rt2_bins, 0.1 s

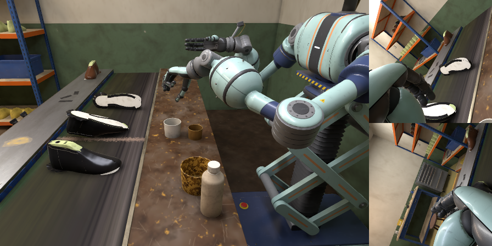R 524 -191 1039, 76 63 15, 65 -73 -19, 96, tips 15 -12 123, 21 106 124, 4 106 125, -13 107 122. L 630 -5 875, 39 -14 -91, -58 73 -36, 51, tips 15 -14 124, 24 -80 125, 6 -80 125, -10 -40 66. Camera 620 834 1171, -4 -89 -45, -100 4 0

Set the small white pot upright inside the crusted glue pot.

0 128 128 128 128 128 128 0 128 128 128 128 128 128 128 128 128 128 128 128 126 126 116 143 128 115 119 128 128 128 128 128 128 128 128 128 128 128 128
